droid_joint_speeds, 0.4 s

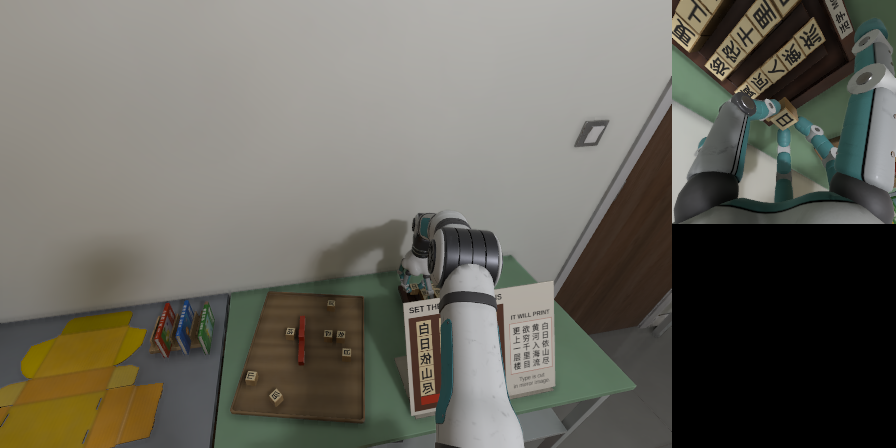R joints 21 59 64 1 56 -102, 702 -238 87, 0 1 -100, 16 99 1, 28, tips 0 -21 146, 102 -33 138, 13 18 147, -14 19 146, -102 -33 138. Torso joints 693. Base. Camera 29 167 876, 80 -16 -58, -20 -98 0

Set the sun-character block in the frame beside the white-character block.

[0.00, 0.10, -0.03, -0.02, -0.07, 0.01, 0.92, 0.000, 0.000, 0.000, 0.000, 0.000, 0.000, 0.000, 0.000, 0.000, 0.000, 0.000, 0.000, 0.000, 0.000, 0.000, 0.000, 0.000, 0.000, 0.000]
